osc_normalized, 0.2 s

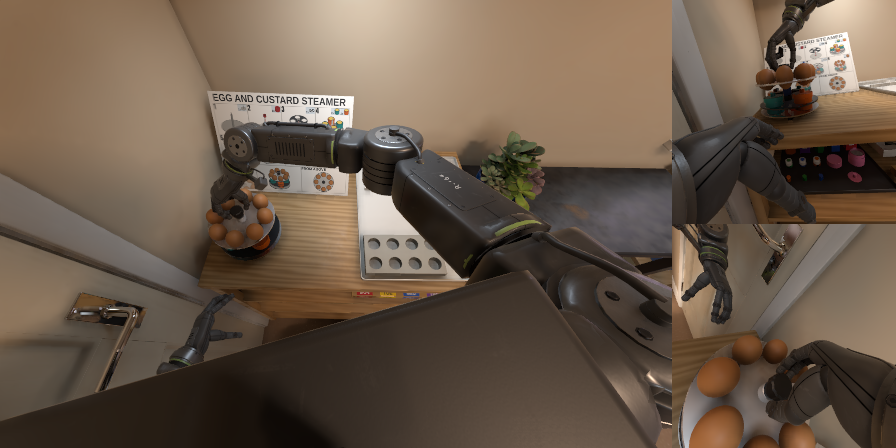R 498 152 137, 0 -3 -100, -18 98 -3, 34, tips 12 17 104, 21 64 106, 5 64 106, -8 33 52, -18 33 47. L 265 217 8, 27 -57 -78, -96 -9 -27, 81, tips 13 10 103, 18 -89 104, 3 -90 105, -11 -90 102, -24 -88 86. Base. Head -15 60. Camera 117 -16 631, 48 -13 -87, -26 -97 0

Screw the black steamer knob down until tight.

[-0.005, 0.006, -0.002, 0.004, 0.008, 0.400, 0.40, 0.006, 0.026, 0.000, -0.007, -0.046, -0.004, 0.000, -0.033, -0.006, 0.000, 0.003, 0.010, -0.002, 0.000, 0.021, 0.000, 0.000, 0.000, 0.000, 0.000, 0.000, -1.00, 0.000, 0.000, 0.000, 0.000, 0.000, 0.000, 0.000, 0.000, 0.000, 0.000, 0.000, 0.000, 0.000, 0.000, 0.000, 0.000, 0.000, 0.000, 0.000, 0.000]
